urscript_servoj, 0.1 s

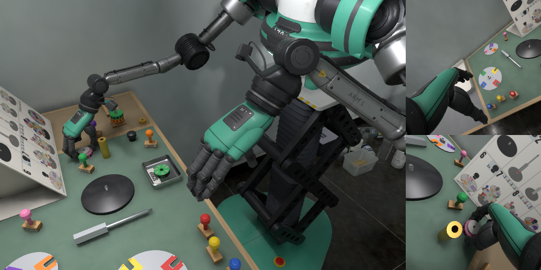R joints 43 16 -19 55 34 -54 -15, 651 -230 16, 0 0 -100, 95 30 0, 38, tips 15 20 124, 24 72 125, 6 73 125, -10 40 64, -21 39 58. L joints 23 56 -5 128 50 -92 33, 448 288 268, 0 0 -100, -100 0 0, 96, tips 15 12 123, 21 -106 124, 4 -106 125, -12 -107 122, -28 -104 102. Torso joints 317. Base. Camera 648 613 640, -35 -71 -60, -89 46 -2
servoj([0.7445, 0.2866, -0.3329, 0.9519, 0.5892, -0.9401, -0.2660]) # right
rq_move(154) # right
set_thumb([0.015, 0.020, 0.124]) # right
set_index([0.024, 0.072, 0.125]) # right
set_middle([0.006, 0.073, 0.125]) # right
set_ring([-0.010, 0.040, 0.064]) # right
set_little([-0.021, 0.039, 0.058]) # right
servoj([0.4055, 0.9834, -0.0822, 2.2277, 0.8794, -1.6130, 0.5765]) # left
rq_move(0) # left
set_thumb([0.015, 0.012, 0.123]) # left
set_index([0.021, -0.106, 0.124]) # left
set_middle([0.004, -0.106, 0.125]) # left
set_ring([-0.012, -0.107, 0.122]) # left
set_little([-0.028, -0.104, 0.102]) # left
set_torso([0.317])
set_base([0.000, 0.000, 0.0000])

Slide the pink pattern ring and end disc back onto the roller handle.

servoj([0.7441, 0.3027, -0.3291, 1.0181, 0.5831, -0.9962, -0.2369]) # right
rq_move(193) # right
set_thumb([0.016, 0.029, 0.123]) # right
set_index([0.024, 0.067, 0.124]) # right
set_middle([0.006, 0.067, 0.123]) # right
set_ring([-0.010, 0.040, 0.061]) # right
set_little([-0.020, 0.040, 0.055]) # right
servoj([0.4044, 0.9838, -0.0810, 2.2287, 0.8798, -1.6129, 0.5768]) # left
set_base([0.000, 0.000, 0.0001])
